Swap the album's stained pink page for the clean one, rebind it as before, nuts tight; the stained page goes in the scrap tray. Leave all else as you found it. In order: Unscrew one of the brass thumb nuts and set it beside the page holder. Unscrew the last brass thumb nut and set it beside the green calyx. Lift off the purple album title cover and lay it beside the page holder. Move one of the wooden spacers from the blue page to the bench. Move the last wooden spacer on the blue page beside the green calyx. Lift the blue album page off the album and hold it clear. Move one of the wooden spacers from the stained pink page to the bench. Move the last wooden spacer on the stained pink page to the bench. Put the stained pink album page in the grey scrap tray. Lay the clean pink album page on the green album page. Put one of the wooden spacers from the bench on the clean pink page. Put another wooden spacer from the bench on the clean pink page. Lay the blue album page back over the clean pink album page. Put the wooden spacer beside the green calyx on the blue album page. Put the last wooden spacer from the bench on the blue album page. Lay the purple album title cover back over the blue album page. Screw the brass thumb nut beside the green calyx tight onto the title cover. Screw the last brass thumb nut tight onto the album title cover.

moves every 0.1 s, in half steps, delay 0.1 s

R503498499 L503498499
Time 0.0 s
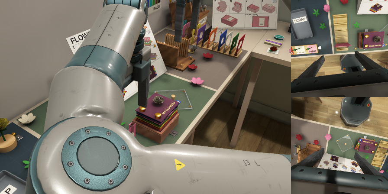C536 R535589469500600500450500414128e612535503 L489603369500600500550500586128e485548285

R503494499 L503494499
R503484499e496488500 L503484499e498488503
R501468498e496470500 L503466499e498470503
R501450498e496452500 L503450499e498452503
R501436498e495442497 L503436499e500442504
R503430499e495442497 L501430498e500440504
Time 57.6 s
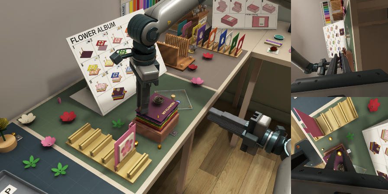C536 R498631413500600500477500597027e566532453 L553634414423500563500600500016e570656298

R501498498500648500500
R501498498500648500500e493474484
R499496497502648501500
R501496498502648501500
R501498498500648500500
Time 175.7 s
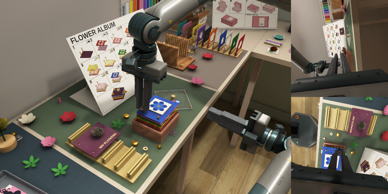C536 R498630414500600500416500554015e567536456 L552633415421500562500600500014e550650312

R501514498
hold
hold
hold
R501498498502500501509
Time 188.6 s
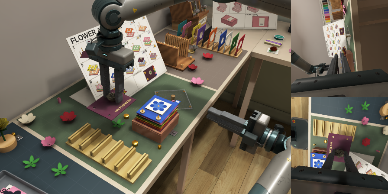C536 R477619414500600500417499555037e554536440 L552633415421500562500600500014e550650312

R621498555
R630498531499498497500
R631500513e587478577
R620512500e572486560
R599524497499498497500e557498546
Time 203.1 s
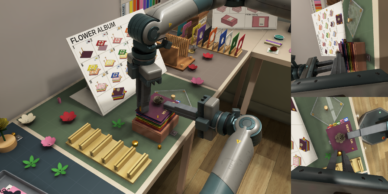C536 R498630414500600500548500412019e568545459 L517629418422515560512599491000e528643308

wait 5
R501498498500522500500 L501502498
R501498498500548500500 L501506498
R501498498502584501500 L501508498
R501498498502612501500 L501508498
R501498498500630500500 L501508498
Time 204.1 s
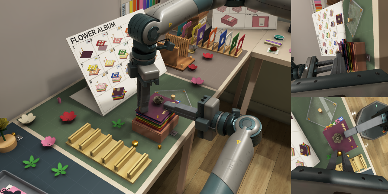C536 R498630413500600500521500402019e568545459 L517629418422515561512599492000e528643308

R501498498500636500500e496492495
R501498498502640501500
R502498501502640501500
R502498501500640500500
R502498501500640500500
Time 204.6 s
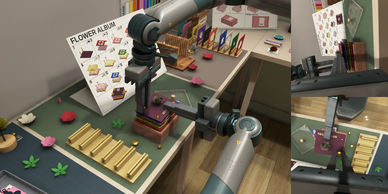C536 R498630413500600500440500420019e567543458 L517629418422514561512599492000e528643308

R502498501500642500500e496492495
R502498501500642500500
R503498502500642500500
R503498502500640500500
R503498502501640498500e499490497
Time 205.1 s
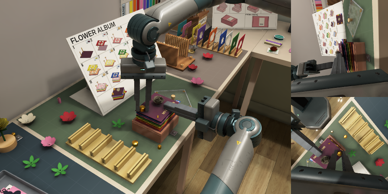C536 R498630413500600500400500507019e567542458 L517629418422514561512599492000e528643308

R504498500501640498500
R504498500501642498500
R506498501500642500500e498488496
R506498501500642500500
R507498500500640500500
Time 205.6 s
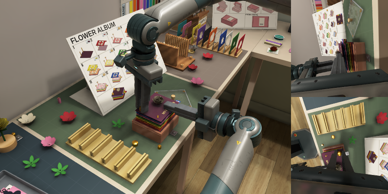C536 R498630413500600500451500587019e567539457 L517629418422514561512599492000e528643308

R507498500501640498500e497484494
R505498499499640497500
R505498499499640497500
R505498499498642499500
R505498499500642500500e494480490
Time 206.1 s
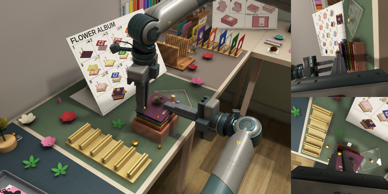C536 R498630413500600500554500584019e567536456 L517629418422514561512599492000e528643308

R505498499500642500500
R504498498500640500500
R504498498500640500500
R504498498500640500500
R504498498500636500500
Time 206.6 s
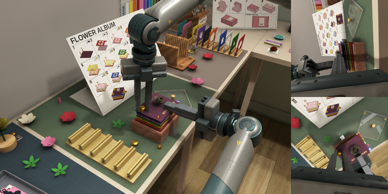C536 R498630414500600500599500511019e566532455 L517629418422514561512599492000e528643308

R502498497500618500500
R501498498500594500500e494486490
R501498498500560500500
hold
hold
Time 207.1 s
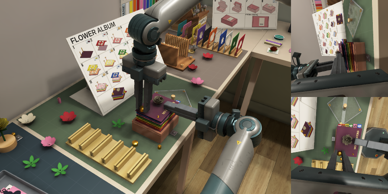C536 R498630414500600500579500438019e565529453 L517629418422514561512599492000e528643308

hold
hold
R501498498500500500510
R501498498500500500507
hold
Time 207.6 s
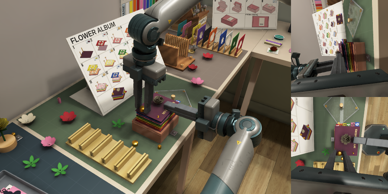C536 R498630413500600500576500435027e565528453 L517629418422514561512599492000e528643308

hold
R500500500500496500500
R500500500500478500500
R500498500500454500500
R501498498500420500500
R501498498500390500500
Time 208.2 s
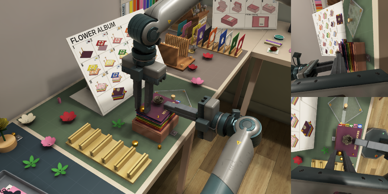C536 R498630414500600500584500446026e565529453 L517629418422514561512599492000e528643308

R501500498500372500500
R503500499500362500500
R501498498500360500500e504522509
R503498499500360500500
R501498498500360500500
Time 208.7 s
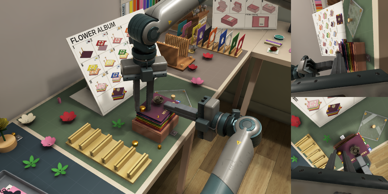C536 R498630413500600500591500542026e566534455 L517629418422514561512599492000e528643308

R501500498500360500500e501520505
R500498500500360500500
R500500500500360500500
R501500498498360499500
R501500498498360499500e501516503
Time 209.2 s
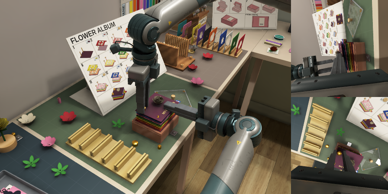C536 R498630413500600500515500599026e567538457 L517629418422514561512599492000e528643308

R501498498500360500500
R500498500500360500500
R501498498500360500500
R502498501500360500500
R503500499500360500500
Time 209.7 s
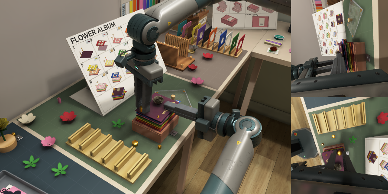C536 R498630413501600500426500568026e567540457 L517629418422514561512599492000e528643308

R501498498500360500500e498510499
R501498498500360500500
R500498500500360500500
R500498500500360500500
R502500501500360500500
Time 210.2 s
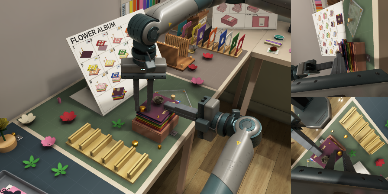C536 R498630413500600500403500476026e567542458 L517629418422514561512599492000e528644308

R501500498500360500500e497506498
R501500498500360500500
R501498498500360500500
R501498498500360500500
R503498499500360500500
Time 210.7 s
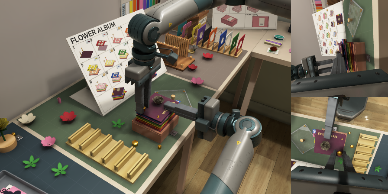C536 R498630413500600500457500410026e568543458 L517629418422514561512599492000e528644308

R502498501500364500500
R500498500500382500500
R501500498500406500500
R501500498502442501500
R501500498502470501500
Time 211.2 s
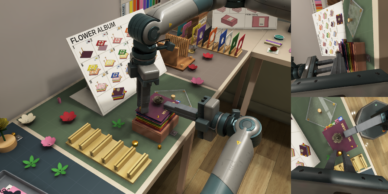C536 R498630413500600500541500409026e568546459 L517629418422514561512599492000e528644308

hold
hold
hold
R501498498500500500486
hold
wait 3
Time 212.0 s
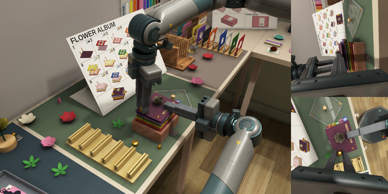C536 R498630413500600500546501411020e568546459 L517629418422514561512599492000e528644308

hold
R500498500500504500500
R500498500500522500500e494492494
R500498500500548500500
R500498500500582500500
R500498500500612500500
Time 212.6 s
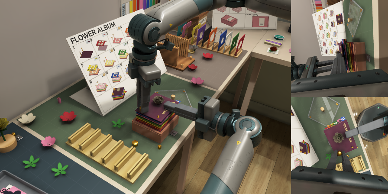C536 R498630413500600500532501405019e568544458 L517629418422514561512599492000e528644308

R500498500500630500500
R500498500500638500500
R502498501500640500500
R502498501500640500500e496490495
R502498501500640500500
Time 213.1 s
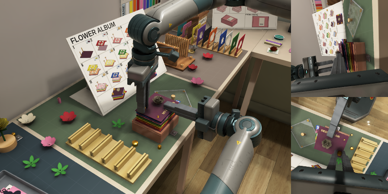C536 R498630413500600501454501411019e568544458 L517629418422514561512599492000e528644308

R502498501500642500500
R502498501500642500500
R502498501500642500500
R502498501500642500500
R502498501500642500500e496490495
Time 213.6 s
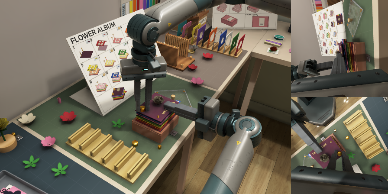C536 R498630413501600500400501500019e567542458 L517629418422514561512599492000e528644308

R502498501500642500500
R503498502500640500500
R504498500500640500500
R504498500500640500500
R504500500500642500500e498488496
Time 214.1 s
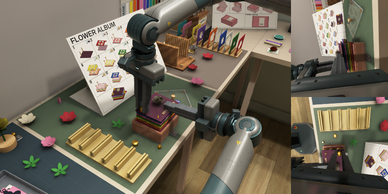C536 R498630413500600500437501578019e567540457 L517629418422514561512599492000e528643308

R504500500500642500500
R504498500500642500500
R504498500501640498500
R503498499501640498500e494482490
R503498499501640498500
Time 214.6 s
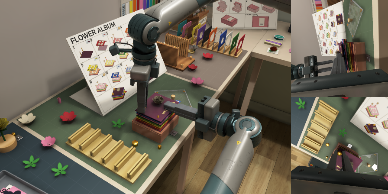C536 R498630413500600500540501592019e567537457 L517629418422514561512599492000e528643308

R504498498500642500500
R504498498500636500500
R504498498500612500500
R504498498500584500500
R504498498500560500500
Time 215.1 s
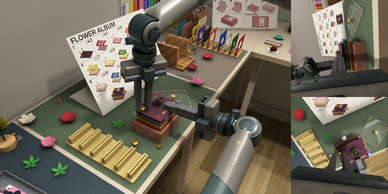C536 R498630414499600500595501531019e567534455 L517629418422514561512599492000e528643308

R503498499500550500500
R503498499500548500500
R501498498500552500500
R501498498500576500500e493486489
R501498498500600500500
